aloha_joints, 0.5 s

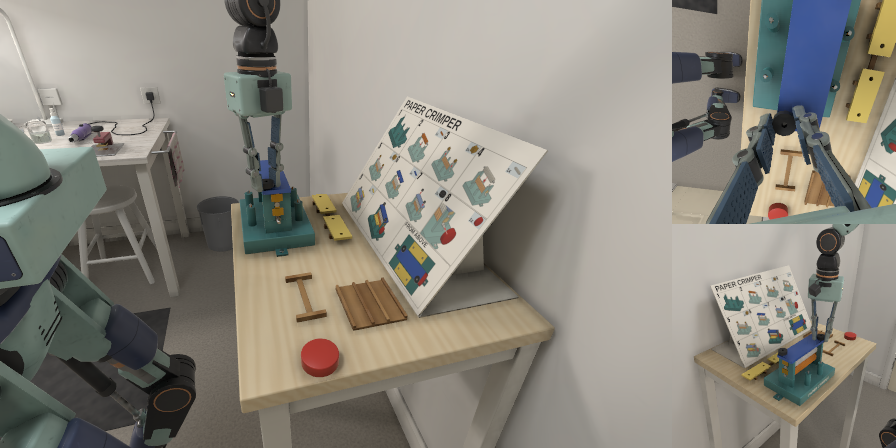R joints -29 18 -8 127 4 35 84, 374 140 151, 0 0 -100, 91 40 0, 25. Torso joints 390. Base. Camera 329 -490 399, 25 84 -49, 96 -27 2
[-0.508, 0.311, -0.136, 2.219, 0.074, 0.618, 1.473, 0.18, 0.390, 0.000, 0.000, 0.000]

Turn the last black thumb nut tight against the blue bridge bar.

[-0.502, 0.312, -0.131, 2.218, 0.071, 0.618, 1.448, 0.11, 0.390, 0.000, 0.000, 0.000]
